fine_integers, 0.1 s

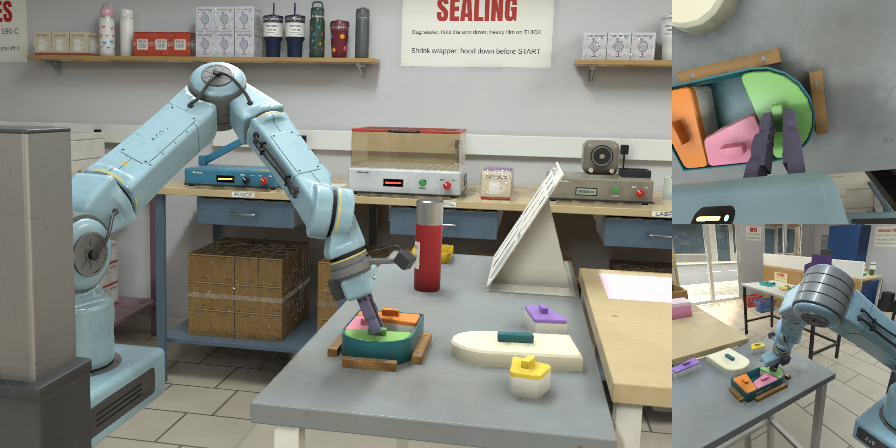R 243 -441 57, 1 -40 -92, -100 -2 0, 11. Camera -1033 -682 410, 96 23 -15, 24 -97 2
24301,-44132,5715,20149,-19734,4196,1054

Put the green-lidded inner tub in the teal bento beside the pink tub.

24319,-44124,5707,20165,-19740,4186,2074
